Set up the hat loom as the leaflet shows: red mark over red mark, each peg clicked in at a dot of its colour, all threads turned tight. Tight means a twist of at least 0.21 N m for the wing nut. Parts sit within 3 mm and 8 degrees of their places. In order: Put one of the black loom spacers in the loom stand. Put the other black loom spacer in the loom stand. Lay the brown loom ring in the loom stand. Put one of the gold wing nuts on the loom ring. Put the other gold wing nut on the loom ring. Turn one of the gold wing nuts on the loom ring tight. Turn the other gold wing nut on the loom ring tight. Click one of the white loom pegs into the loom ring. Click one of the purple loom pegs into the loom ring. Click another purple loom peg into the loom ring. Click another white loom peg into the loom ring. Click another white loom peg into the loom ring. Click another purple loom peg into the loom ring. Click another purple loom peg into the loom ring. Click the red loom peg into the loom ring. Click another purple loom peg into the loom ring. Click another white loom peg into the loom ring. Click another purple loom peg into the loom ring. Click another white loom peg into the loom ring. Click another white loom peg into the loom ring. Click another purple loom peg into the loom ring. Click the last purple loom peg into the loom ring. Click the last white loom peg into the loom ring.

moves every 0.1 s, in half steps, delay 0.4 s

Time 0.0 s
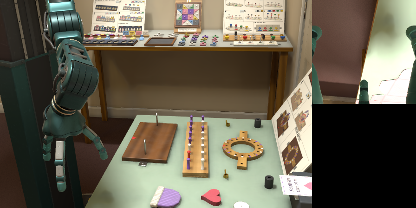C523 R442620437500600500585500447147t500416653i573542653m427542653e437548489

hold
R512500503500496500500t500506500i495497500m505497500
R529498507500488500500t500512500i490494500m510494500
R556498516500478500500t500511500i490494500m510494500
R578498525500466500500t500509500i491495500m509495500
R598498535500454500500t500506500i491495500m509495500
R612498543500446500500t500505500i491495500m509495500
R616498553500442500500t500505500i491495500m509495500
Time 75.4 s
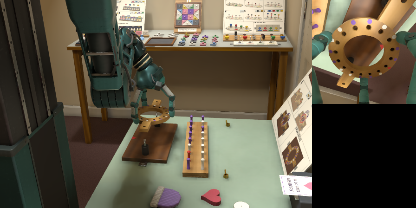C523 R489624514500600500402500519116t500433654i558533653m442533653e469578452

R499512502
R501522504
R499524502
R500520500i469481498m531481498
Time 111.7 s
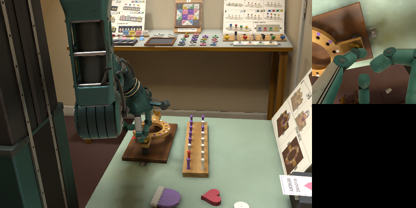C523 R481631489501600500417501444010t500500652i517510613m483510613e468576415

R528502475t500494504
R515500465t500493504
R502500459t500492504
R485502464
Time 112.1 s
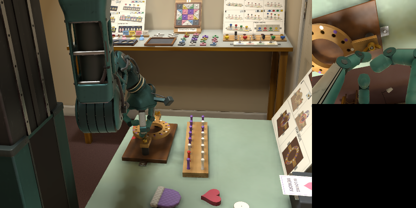C523 R486631494500600500417500444014t500506649i517510613m483510613e467577418

R469502476
R464502494t500502499
R467500513
R475500530t500504498
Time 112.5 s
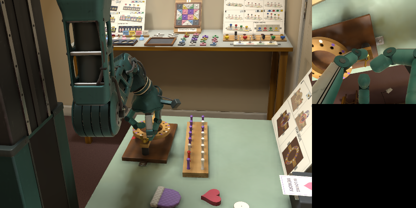C523 R488631488500600500417500444012t500496654i517510613m483510613e467576411

R488500542t500504498
R504500545t500504499
R519500541
R530502525t500497502
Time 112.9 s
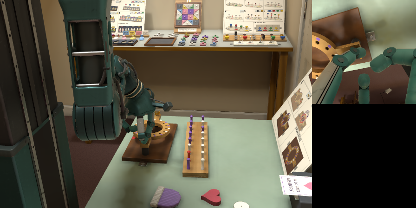C523 R481632487501600500417501444012t500497654i517510613m483510613e468576412

R537502501t500496502
R531500478
R521500464t500495503
R505500460t500495503
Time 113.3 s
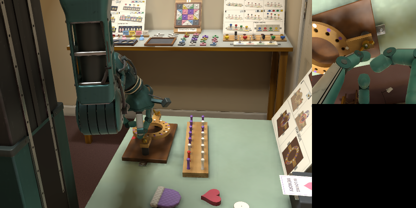C523 R483631494500600500417500444013t500506650i517510613m483510613e467577419

R488500463t500497501
R474502474
R465502490
R464500508t500504498
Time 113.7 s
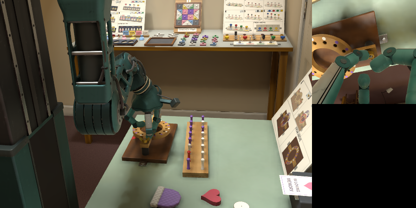C523 R489632490500600500417500444010t500499653i517510613m483510613e467576413

R472500525
R484500539t500505497
R497500545t500504498
R512500543
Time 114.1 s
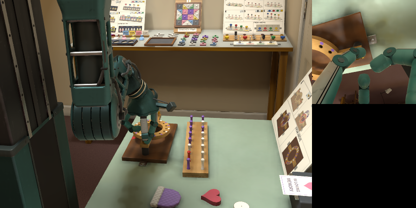C523 R483632486501600500417501444013t500495655i517510613m483510613e468576410

R528500531
R538502507t500495503
R534500485
R524500467t500493504
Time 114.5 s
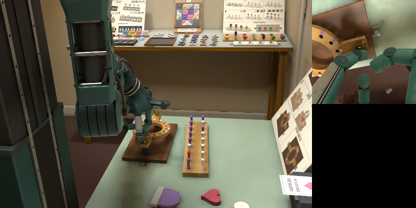C523 R482632493500600500417500444013t500505649i517510613m483510613e467577418

R509500461t500494503
R495502461
R478502469
R467500484t500502499
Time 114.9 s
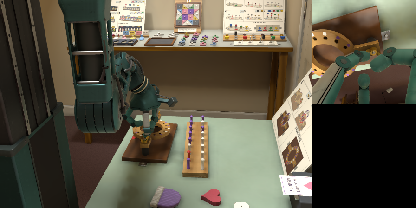C523 R488632492500600500417500444010t500501652i517510613m483510613e467577416

R464500502
R469500520t500504498
R479500536t500505498
R494500542t500504498
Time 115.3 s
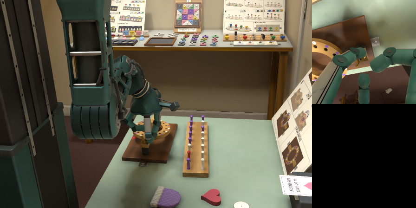C523 R486632486500600500417501444013t500495655i517510613m483510613e467576410

R510502545t500504499
R521504535
R533504516t500496503
R534504499t500492504
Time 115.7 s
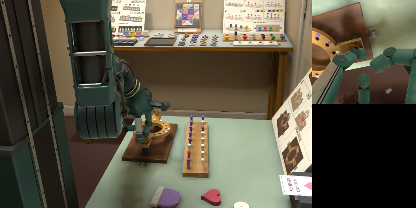C523 R481632489501600500417500444010t500500653i517510613m483510613e468576415

Rt500489506
R514502496t500487507
Rt500486508
Rt500485508
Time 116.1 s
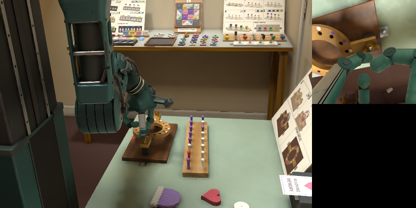C523 R485632494500600500417500444016t500510647i517510613m483510613e467577418

R512504495498504499500t500484509
R513504491498522499500t500482509
R515504486499538498500t500481510
R515506484499544498500t500483509
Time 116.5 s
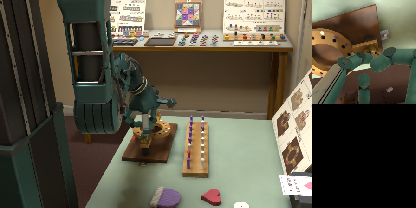C523 R485632494500600501417500444016t500509647i517510613m483510613e467577418

R518508482498544499500t500482509
R519508478496546499500t500481509
R518508474496546499500t500480509
R517510472496546499500t500479510
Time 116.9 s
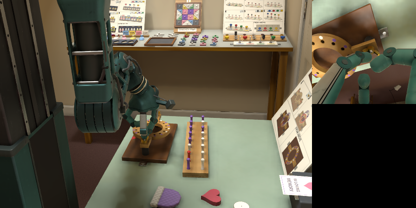C523 R486632493500600501408500460014t500506649i517510613m483510613e467577420

R515510469494542498500t500478510
R513510468494526500500t500476510
Rt500476511
R513510470494504498500t500474511
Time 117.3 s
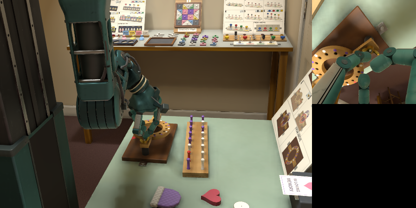C523 R486632493500600503400500492013t500506649i517510613m483510613e468577424

Rt500473511
Rt500473511
R512510474t500472511
R503510490t500471511
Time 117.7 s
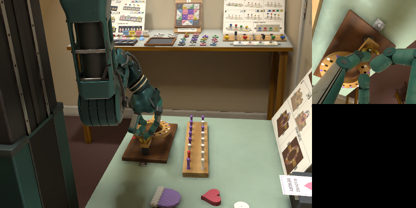C523 R487632492500600503400500508013t500505650i517510613m483510613e468577425

R497504503t500470511
R500488506t500471511
R505472510498496499500
R509468528498484501500t500480505
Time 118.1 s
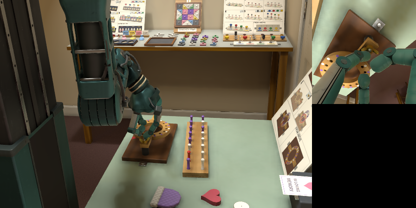C523 R486631493500600501400500508011t500503651i517510613m483510613e468577427

R508470557500468500500t500509498
R506480579500456500500t500520494
R507488596500450500500t500523493
R509492603502448501500t500515494
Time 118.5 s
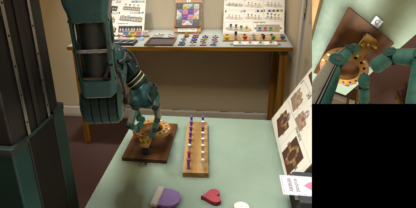C523 R486627494500600500400500506026t500476661i517510613m483510613e468576431

R512494601502448501500t500508496
R510496593502454499500
R510498580502460499500
R505508560502466501500
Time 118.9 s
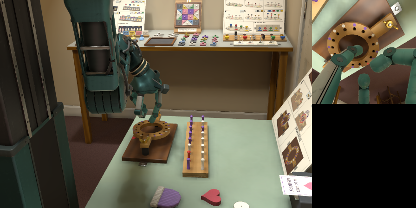C523 R487623512500600499404500473013t500494656i517510613m483510613e468574445

R503516540502476501500
R501518519502488501500
R500514506
hold
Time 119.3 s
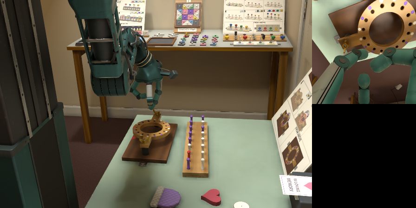C523 R490624533500600499420500440010t500500653i517510613m483510613e470569457

hold
R501500498
hold
R500504500
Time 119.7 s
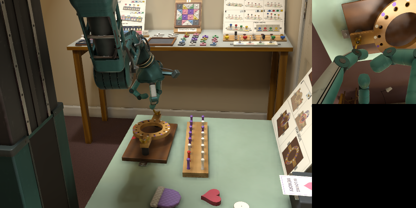C523 R490627536500600500423500436010t500500653i517510613m483510613e471568458

R500518500
R501530502
R499522516
R499506531
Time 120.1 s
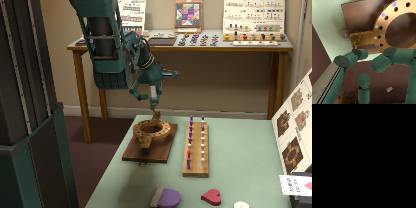C523 R490627535500600500423500436010t500500653i517510613m483510613e471569458

R508498536
R521500533
R534504512t500495503
R538502492t500494503
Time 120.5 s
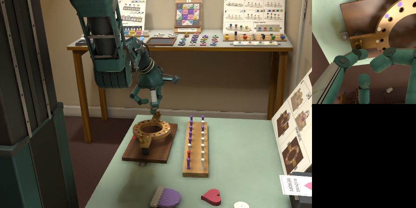C523 R490631537500600499423500436011t500502652i517510613m483510613e471567462

R529502471t500494503
R515500463
R499500460
R483500464
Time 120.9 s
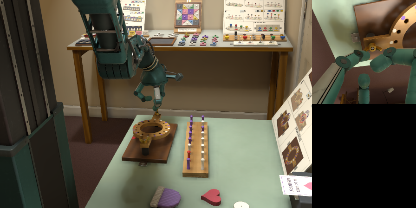C523 R495631542500600500423500436011t500502652i517510613m483510613e473565465

R468500480t500503499
R463502498t500504498
R466502515t500505497
R475500530t500506497
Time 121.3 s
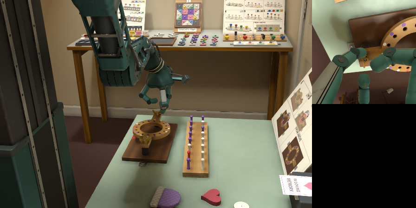C523 R497631534500600500423500436013t500495655i517510613m483510613e473569457

R488498542
R502498544t500503499
R516500538
R533502522
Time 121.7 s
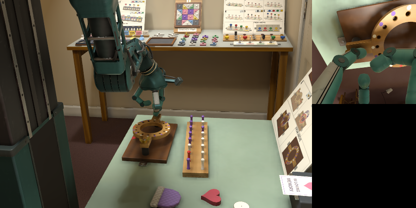C523 R491632534500600500423500436011t500498653i517510613m483510613e471568459

R538502499t500495503
R533500479
R521500464t500494503
R509500461t500493503
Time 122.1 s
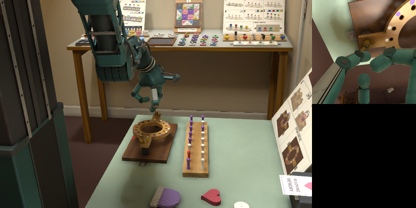C523 R492631541500600500423500436014t500506649i517510613m483510613e472565465

R493504460t500494503
R477502470
R465502490
R462500510t500503498
